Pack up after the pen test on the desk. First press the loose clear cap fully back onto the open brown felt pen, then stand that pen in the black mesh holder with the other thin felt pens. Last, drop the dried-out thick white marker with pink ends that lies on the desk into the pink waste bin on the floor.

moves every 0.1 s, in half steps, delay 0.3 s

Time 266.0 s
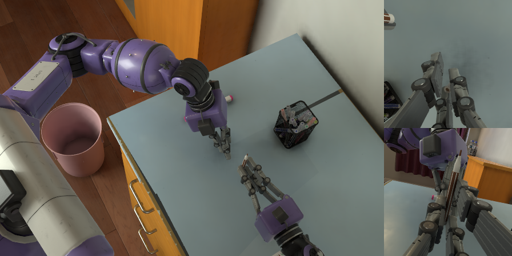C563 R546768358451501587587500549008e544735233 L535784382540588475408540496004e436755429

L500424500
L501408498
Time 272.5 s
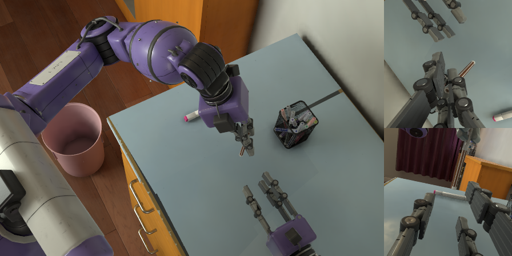C563 R553768344451500587587500549039e542732228 L543740368546587483412547500000e461733424

R505500491 L558492573
L556500574
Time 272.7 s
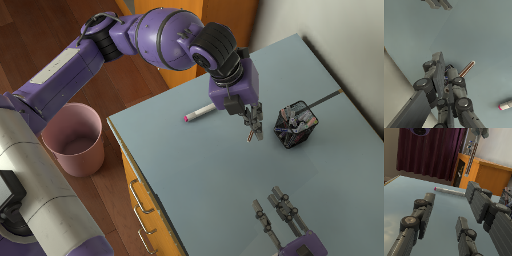C563 R558768336451501587587500549039e541730224 L548735375545587482411546500000e461730424

L558504573
L559504571
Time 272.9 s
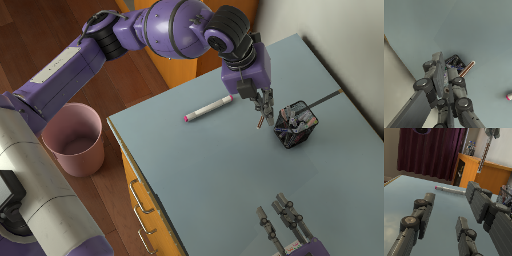C563 R559768333451500587587500549039e540730223 L555733383545587482411546500000e463727423

L556504569
L546502558
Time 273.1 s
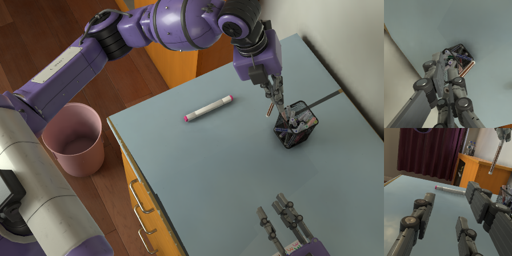C563 R559768333451500587587500549039e540730223 L561733392545587482411546500000e464726422

L536502545
L520502523
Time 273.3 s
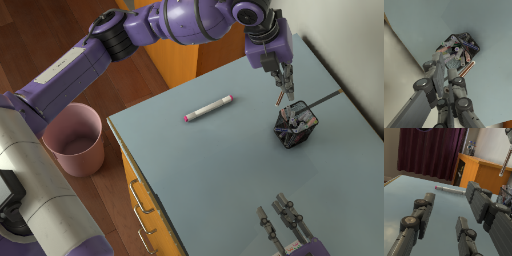C563 R559768333451500587587500549039e540730223 L567734400545587482411546500000e467724421

L506502505
hold
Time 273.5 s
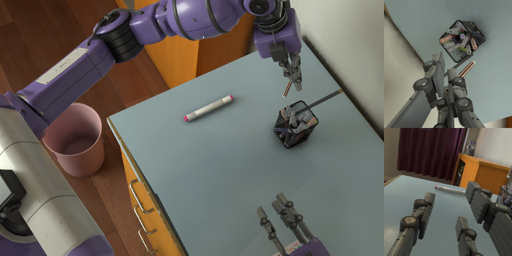C563 R559768333451500587587500549039e540730223 L572734406545587482411546500000e470722419

hold
hold
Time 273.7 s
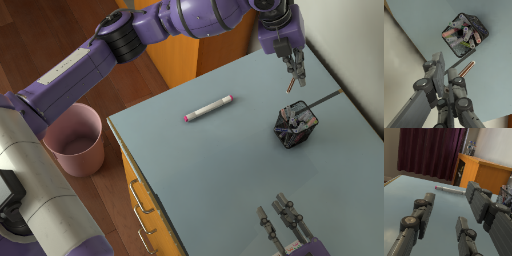C563 R559768333451500587587500549039e540730223 L574734408546587483411547500000e471721417

L523500480
L544502463
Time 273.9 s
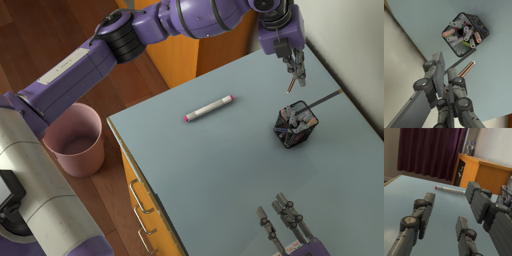C563 R559768333451500587587500549039e540730223 L574734407546587483412547500000e471721418

L546522460
L533544470501500498500
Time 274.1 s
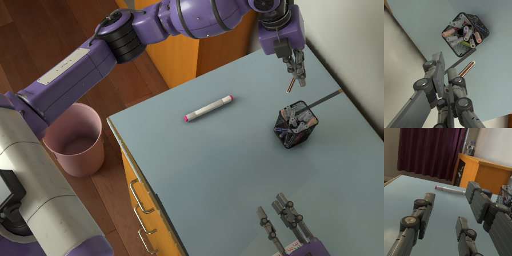C563 R559768333451500587587500549039e540730223 L574734407546587483412547500000e471721418

L515560487
L504568495
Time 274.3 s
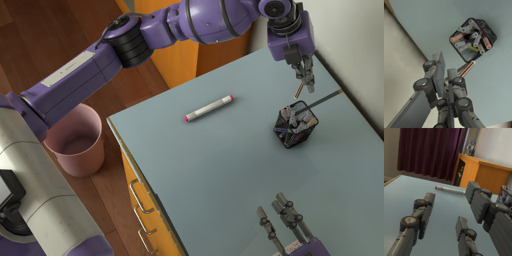C563 R559768333451500587587500549039e540730223 L581736401546587483411546500000e477720412

L500566500
R500500500 L499556502
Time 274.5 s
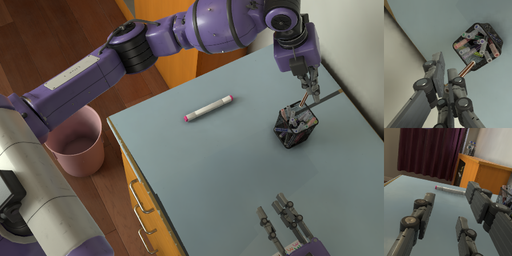C563 R559768333451500587587500549039e540730223 L583742400546587484412547501000e478724411

L499546502e489522507
L500540500e489516507
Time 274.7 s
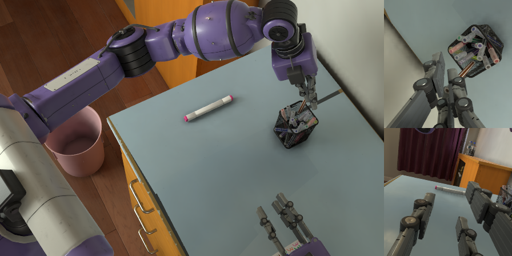C563 R559768333451500587587500549039e540730223 L583749399546587483412547501000e477727412

L500530500
L500520500
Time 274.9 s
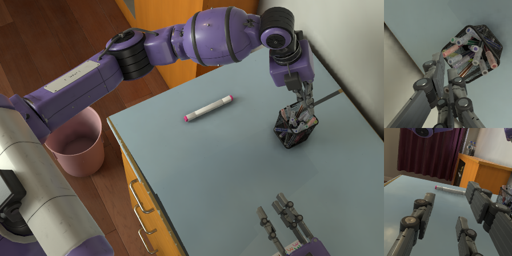C563 R559768333451500587587500549039e540730223 L583754400546587483412547501000e476731412

L500510500
hold
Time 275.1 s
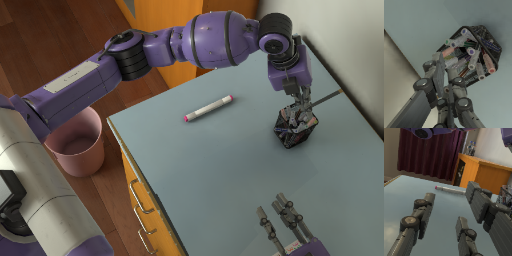C563 R559768333451500587587500549039e540730223 L583759400546587483412547501000e475732413

hold
hold
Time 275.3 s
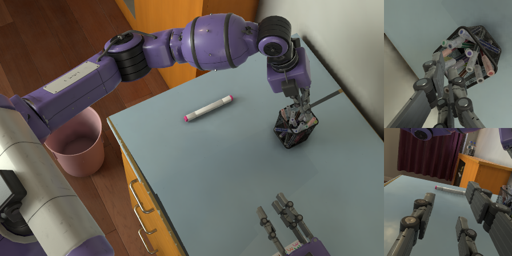C563 R559768333451500587587500549039e540730223 L583760400546587483412547501000e474734413

L500500500500500500512
hold
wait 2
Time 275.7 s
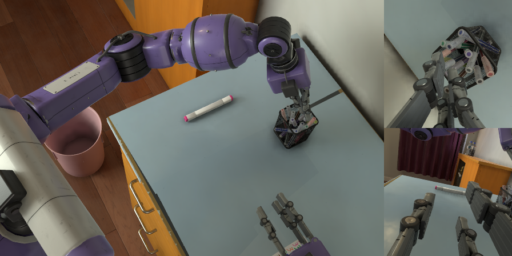C563 R559768333451500587587500549039e540730223 L583760400546587483412547501000e474734413

hold
hold
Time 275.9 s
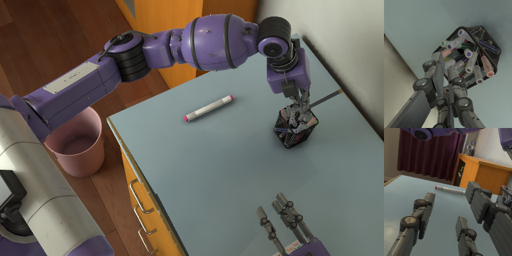C563 R559768333451500587587500549039e540730223 L583760400546587483412547500014e474734413

L490488503
L474466508500498500500
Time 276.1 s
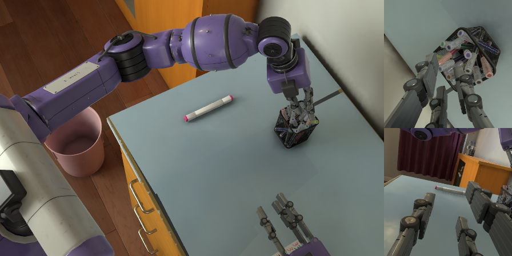C563 R559768333451500587587500549039e540730223 L583761400546587483412547501018e474734413

L461458511499490502500
L456470511496476505500
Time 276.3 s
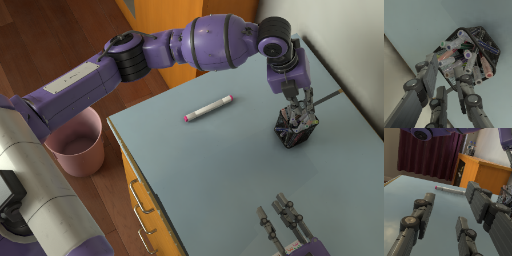C563 R560768333451500587587500549039e540730223 L582760400546587483412547500018e474734414

L458486508494466508520
L462494506493464509500
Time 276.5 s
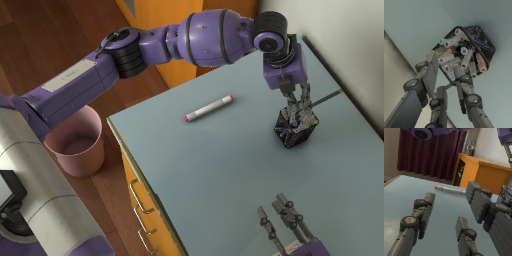C563 R559768333451500587587500549039e540730223 L579756401547587484412547499018e472733415

L462498506491464508500
L464500505491464508500
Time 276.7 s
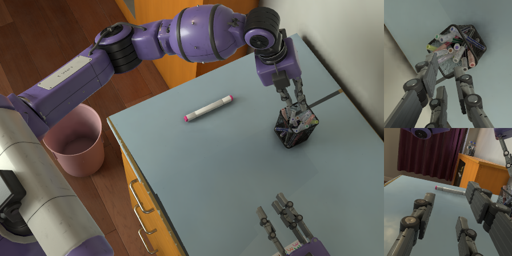C563 R559768333451500587587500549039e540730223 L574753402546588488412545488018e469732418

L464502505493466509500
L464504505493466509500
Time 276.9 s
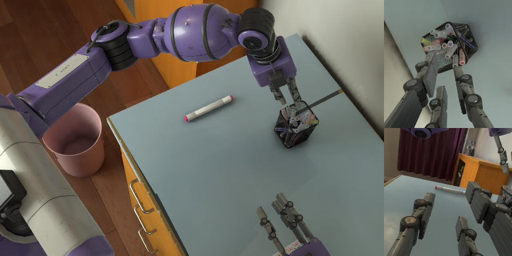C563 R559768333451500587587500549039e540730223 L570752402545589492413542474018e467732420

L464506505493464509500
L464506507493464509500
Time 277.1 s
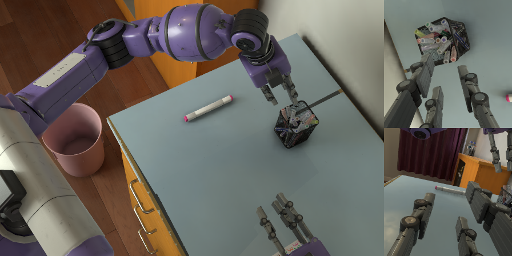C563 R559768333451500587587500549039e540730223 L566752403543590495416538461038e465733422

L465506506493464509500
L464508505493464509500
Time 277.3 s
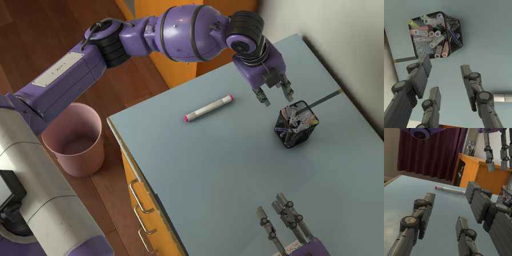C563 R559768333451500587587500549039e540730223 L561753404541591498421534449038e463733423

L465512503493466509500
L465514506491466508500
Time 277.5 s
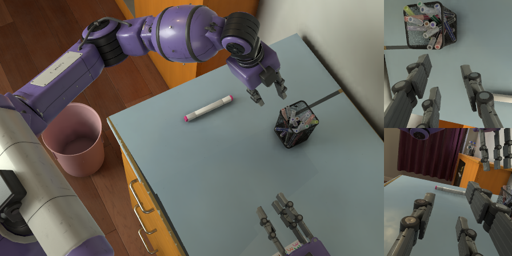C563 R559768333451500587587500549039e540730223 L557754404538593501428530437038e461734424

L467514507493464509500e485494509
L468516505493464509500e482480514
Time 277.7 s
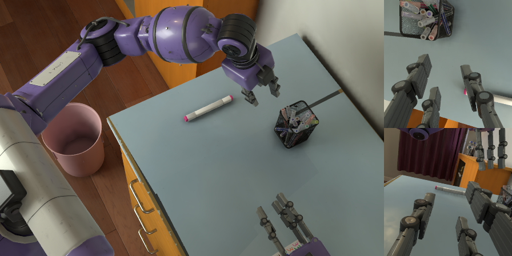C563 R559768333451500587587500549039e540730223 L553755405534594504437526427038e460734424

L469518504493464509500e483486512
L468518505494464508500e484488511
